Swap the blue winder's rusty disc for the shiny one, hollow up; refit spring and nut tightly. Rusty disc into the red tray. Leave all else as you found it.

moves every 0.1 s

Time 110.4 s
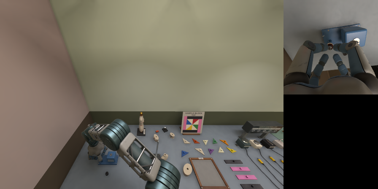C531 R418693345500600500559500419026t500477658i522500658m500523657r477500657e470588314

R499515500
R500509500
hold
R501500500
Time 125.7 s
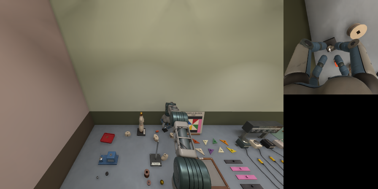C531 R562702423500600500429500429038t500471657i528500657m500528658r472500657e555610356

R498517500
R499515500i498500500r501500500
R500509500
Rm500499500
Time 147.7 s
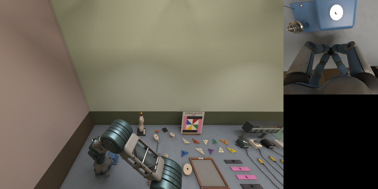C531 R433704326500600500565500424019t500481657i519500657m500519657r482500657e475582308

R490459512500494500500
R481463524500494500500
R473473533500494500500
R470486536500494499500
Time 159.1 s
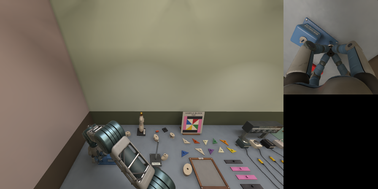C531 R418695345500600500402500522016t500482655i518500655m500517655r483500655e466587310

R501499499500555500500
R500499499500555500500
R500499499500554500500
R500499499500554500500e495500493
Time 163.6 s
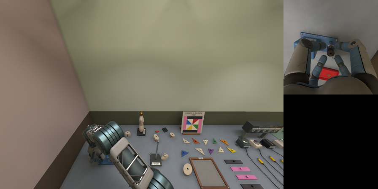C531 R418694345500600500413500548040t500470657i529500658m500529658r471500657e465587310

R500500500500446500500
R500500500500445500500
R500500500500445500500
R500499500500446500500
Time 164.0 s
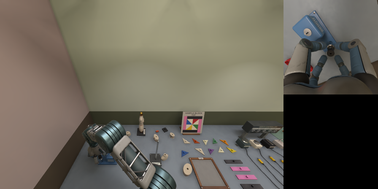C531 R418695345500600500404500471040t500470657i529500658m500529658r471500657e466587311

R500500500500446500500e500500500
R500500500500446500500
R500500499501445500500
R501500501501445500500
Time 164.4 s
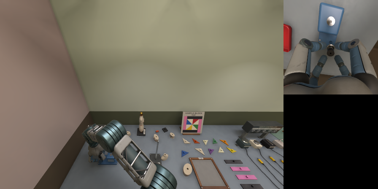C531 R418695345500600500454500411040t500470657i529500658m500529658r471500657e467588312

R501500500500446500500
R500500499500446500500
R500500500500446500500
R500499500500445500500
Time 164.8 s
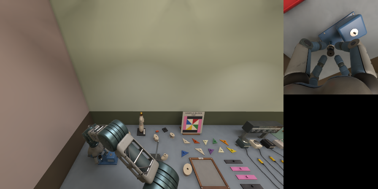C531 R418695345500600500530500405040t500470657i529500658m500529658r471500657e469588313

R500499500500447500500
R500500500500457500500
R500500500500469500500t500505500i494500500m500494500r506500500
R500500500500484500500t500511500i488500500m500488500r512500500
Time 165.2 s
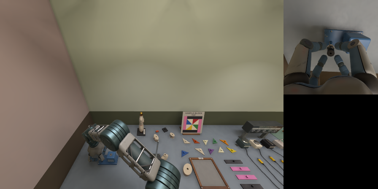C531 R418695345500600500575500433038t500471657i528500658m500528658r472500657e470590314

R500500500500496500500t500511500i488500500m500488500r512500500
R501500500500505500500t500502500i496500499m500496499r504500499
R500500500500512500500t500508497i487500494m500487494r512500494
R500500500500528500500t500514492i477500487m500478487r522500487
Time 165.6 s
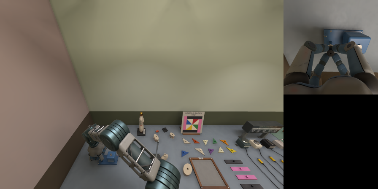C531 R418695345500600500569500427018t500481657i518500657m500518657r482500657e470589314

R500499500500545500500t500519490i471500482m500472483r529500483
R500499500500553500500
R500499500500554500500t500516491r527500483
R500499500500555500500
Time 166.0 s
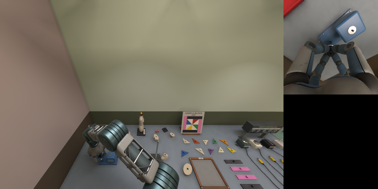C531 R418695345500600500500500400016t500482656i517500657m500517656r483500656e469589313

R500499500500555500500
R500499500500555500500
R500499500500554500500
R500499500500554500500
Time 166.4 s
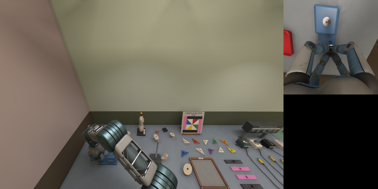C531 R418695345500600500429500430016t500482656i517500657m500517656r483500656e467588312

R500499500500555500500
R500499500500555500500e494497494
R501499500500554500500
R500499500500554500500
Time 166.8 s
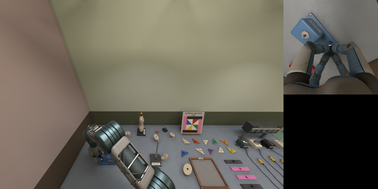C531 R418695345500600500400500502016t500482656i517500657m500517656r483500656e466587311

R501499500500555500500
R501499500500555499500
R500499500500555499500
R500499500500554500500
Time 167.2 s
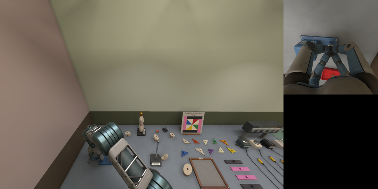C531 R418695345500600500432500573016t500482656i517500657m500517656r483500656e464588309

R501499500500554500500
R501499500500555500500
R500499500500555500500
R500499500500554500500
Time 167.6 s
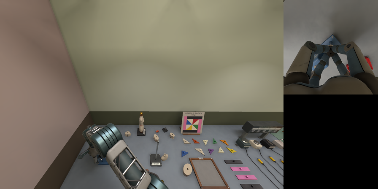C531 R418695345500600500504500600016t500482656i517500657m500517656r483500656e463588308

R500499499500554500500
R500499499501555500500
R500499500501555500500
R500499500500554500500
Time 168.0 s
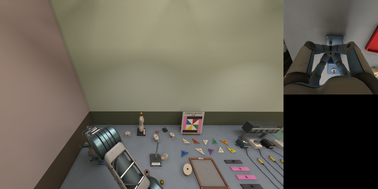C531 R418695345500600500574500567016t500482656i517500657m500517656r483500656e462588306

R500499500500554501500e498503493
R500499500500555501500
R500498500500555500500
R500499500500554500500t500515492i472501482m500473483r527501483
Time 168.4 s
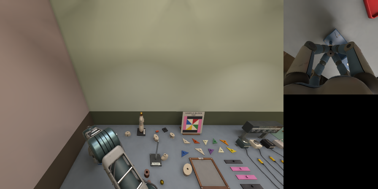C531 R418695345500600499600500494016t500482656i517500657m500517656r483500656e462589304

R500499500500552500500
R500498500501543500500
R500499500500531500500
R500499500500517500500
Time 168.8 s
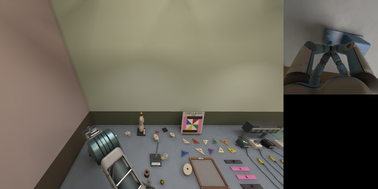C531 R418695345500600500581500442016t500482656i517500657m500517656r483500656e461590303

R500498500500506500500
hold
hold
Rt500508496i485501492m500486492r514501492
R500499500500498500500t500501500i501500500m500501500r499500500
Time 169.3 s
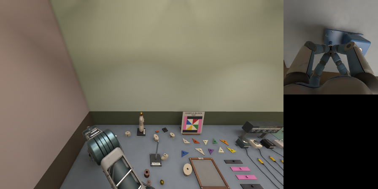C531 R418695345500600500580500440016t500482656i517500657m500517656r483500656e461590303

R500499500500495500500t500498500i502500500m500502500r498500500
R500499500500488500500t500496500i504500500m500504500r496500500
R500499500500472500500t500496500i504500500m500503500r496500500
R501500500500456500500t500497500
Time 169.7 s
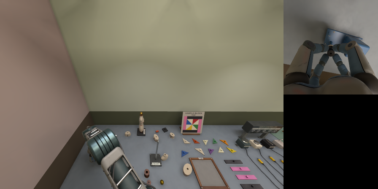C531 R418695345500600500591500458024t500478656i521500657m500521657r479500657e461590303

R501500500500447500500i503500500m500503500r497500500
R500500500500445500500t500498500i503500500m500503500r497500500
R500500499500445500500t500497501i503500500m500503500
R501500500500446500500
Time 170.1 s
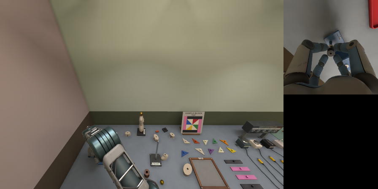C531 R418695345500600500594500534030t500476656i525500657m500525657r475500657e462588305

R501499500500446500500r499500501
R500500500500445500500e501499502
R500500500500445500500
R500500500500446500500m500501500
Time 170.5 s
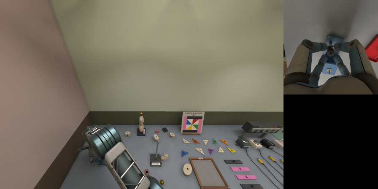C531 R418695345500600500541500591032t500474657i526500657m500525657r474500658e463588306

R501500500500446500500
R500500500499445500500
R500499499500445499500
R500499500500446499500
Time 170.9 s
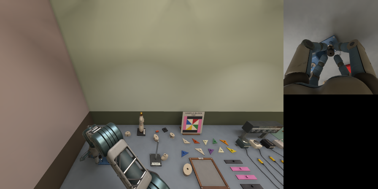C531 R418695345500600500464500593033t500474657i526500657m500526657r474500658e464587308

R500500500500446500500
R500500501500446500500
R501500500500446500500
R500499499500445500500
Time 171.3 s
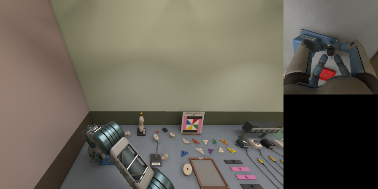C531 R418695345500600500413500549033t500474657i526500657m500526657r474500658e465587310

R500500500500445500500
R500500500500446500500e501501501
R501500500500446500500
R500499500500445500500
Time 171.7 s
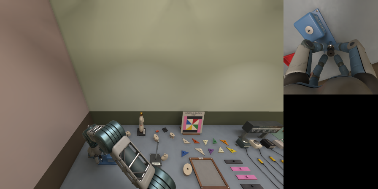C531 R418695345500600500407500462033t500474657i526500657m500526657r474500658e466587311

R500500500500445499500
R500500500500446500500
R500500500500446500500
R501500501500446500500
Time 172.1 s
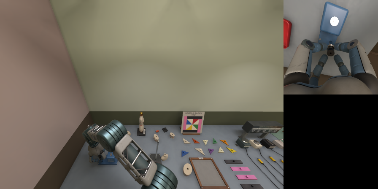C531 R418695345500600500462500407033t500474657i526500657m500526657r474500658e468588313

R501500500500445500500
R500500499500445500500
R500499500500446500500
R500500500500448500500
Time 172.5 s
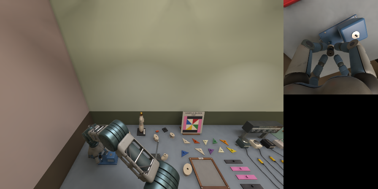C531 R418695345500600500540500408033t500474657i526500657m500526657r474500658e469589314

R500500500500457500500
R500500500500469500500t500505500i495500500m500495500r506500499
R500500500500484501500t500510500i490500500m500490500
R500500500500496501500t500504500i494500500
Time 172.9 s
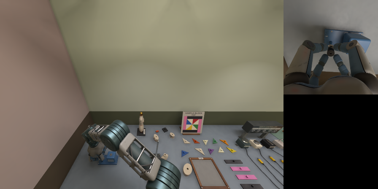C531 R418695345500600500577500436025t500479657i522500657m500522657r478500657e470590314

R501500500500504500500t500505500i495500500m500496500r504500500
R501500500500512500500t500499500i501500500m500501500r504500501
R500500500500529500500
R500500500500545500500t500504498i493500497m500493497r505500498
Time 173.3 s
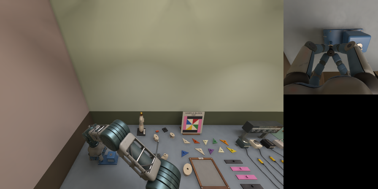C531 R418695345500600500563500422021t500480658i520500658m500520657r481500658e470589314

R500500500500553500500t500513494i481500491m500482491r515500491e494496496
R501500501500554500500t500519490i472500484m500473484r525500484
R500500500500555500500t500519489i471500482m500472483r527500482
R500499500500555500500i472500483r526500483
